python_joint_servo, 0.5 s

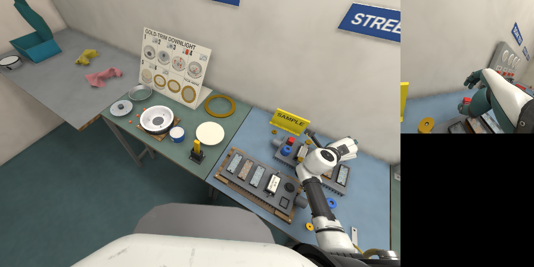R joints -2 28 82 -49 -54 110, 458 -547 110, 49 -41 -77, 17 -82 55, 46, tips 15 16 124, 24 78 125, 6 78 125, -10 40 66, -21 39 60. Torso joints 437. Base. Camera 64 0 709, 57 4 -82, 7 -100 0
arm.servo_j([-0.035, 0.483, 1.425, -0.854, -0.941, 1.926])
arm.gripper.move(0.046)
arm.move_thumb(0.015, 0.016, 0.124)
arm.move_index(0.024, 0.078, 0.125)
arm.move_middle(0.006, 0.078, 0.125)
arm.move_ring(-0.010, 0.040, 0.066)
arm.move_little(-0.021, 0.039, 0.060)
torso.move(0.437)
base.move(0.000, 0.000, 0.000)

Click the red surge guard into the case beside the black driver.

arm.servo_j([-0.028, 0.486, 1.410, -0.851, -0.932, 1.931])
arm.move_thumb(0.015, 0.017, 0.124)
